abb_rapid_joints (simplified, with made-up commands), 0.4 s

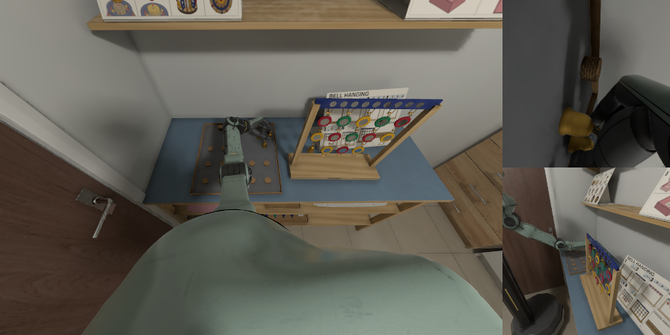R joints 12 45 40 -65 -70 18, 718 -350 824, -46 -70 -54, 83 -55 0, 10, tips 19 35 149, 21 75 151, 8 52 89, -13 48 80. Torso joints 583. Base. Camera 96 -23 1550, 51 -18 -84, -33 -94 0
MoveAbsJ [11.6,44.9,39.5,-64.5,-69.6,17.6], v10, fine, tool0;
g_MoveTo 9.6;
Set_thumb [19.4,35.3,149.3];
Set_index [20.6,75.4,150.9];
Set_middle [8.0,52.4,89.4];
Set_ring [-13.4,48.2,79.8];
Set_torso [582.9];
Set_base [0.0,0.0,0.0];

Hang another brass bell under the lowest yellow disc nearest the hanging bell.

MoveAbsJ [11.6,44.2,42.7,-63.7,-70.7,15.2], v40, fine, tool0;
g_MoveTo 0.0;
Set_thumb [20.4,47.5,145.5];
Set_index [23.0,62.9,146.2];
Set_middle [8.0,52.5,85.5];
Set_ring [-13.4,48.2,75.7];
Set_base [0.0,0.1,0.0];
